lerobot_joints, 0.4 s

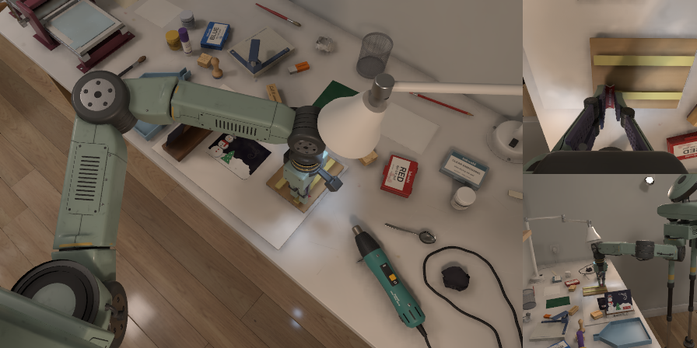R joints -23 107 93 107 74 82 29, 638 -249 804, 0 -1 -100, 93 -37 0, 13. Torso joints 566. Base. Camera 246 -323 1635, 43 19 -88, 34 -94 -4
{"j1.pos": -23.2, "j2.pos": 106.9, "j3.pos": 92.8, "j4.pos": 107.0, "j5.pos": 74.4, "j6.pos": 82.1, "j7.pos": 29.1, "grip.pos": 11, "t1.pos": 566.0, "forward.pos": 0.0, "left.pos": 0.0, "turn_left.pos": 0.0}

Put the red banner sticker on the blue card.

{"j1.pos": -31.5, "j2.pos": 106.6, "j3.pos": 88.6, "j4.pos": 111.0, "j5.pos": 73.4, "j6.pos": 80.3, "j7.pos": 32.5, "grip.pos": 7, "t1.pos": 565.9, "forward.pos": 0.1, "left.pos": 0.1, "turn_left.pos": 0.0}
